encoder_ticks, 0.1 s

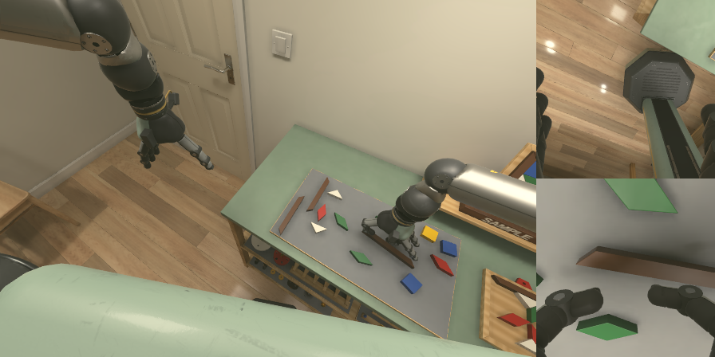R joints 68 57 -93 109 -74 -18 -112, 430 -294 56, -1 -1 -100, -30 -95 1, 34, tips 0 -27 129, 23 102 129, 0 25 131, -23 103 129. L joints -31 134 33 128 -61 25 -112, 427 287 321, 0 0 -100, 0 -100 0, 126, tips 0 76 145, 23 -74 147, 0 -74 147, -23 -74 147. Torso joints 865. Base. Camera 126 12 731, 57 10 -82, 17 -99 0
2824,2695,995,3290,1202,1842,773,34,0,-27,129,23,102,129,0,25,131,-23,103,129,1698,3575,2428,3500,1351,2330,779,126,0,76,145,23,-74,147,0,-74,147,-23,-74,147,865,0,0,2048

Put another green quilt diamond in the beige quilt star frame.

2886,2596,926,3256,1218,1858,701,33,0,-27,129,23,102,129,0,25,131,-23,103,129,1698,3574,2427,3500,1351,2330,778,126,0,76,145,23,-74,147,0,-74,147,-23,-74,147,865,0,0,2048
